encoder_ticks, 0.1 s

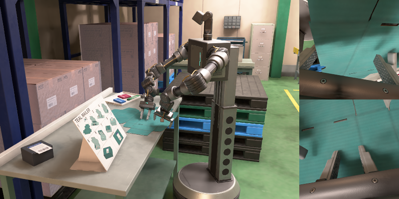R joints 57 12 -84 86 -40 -35 80, 542 73 868, 36 50 -78, 82 -58 0, 40. L joints 72 46 -108 106 -36 -1 13, 436 176 864, -2 -54 -84, 77 -54 34, 110. Torso joints 827. Base. Camera 915 1908 1589, -21 -93 -30, -97 22 -1
2691,2182,1094,3026,1598,1651,2955,40,2864,2568,816,3256,1639,2042,2191,110,827,0,0,2048

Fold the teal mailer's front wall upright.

2689,2179,1091,3016,1598,1656,2951,40,2919,2558,829,3267,1576,2075,2251,110,827,0,0,2048
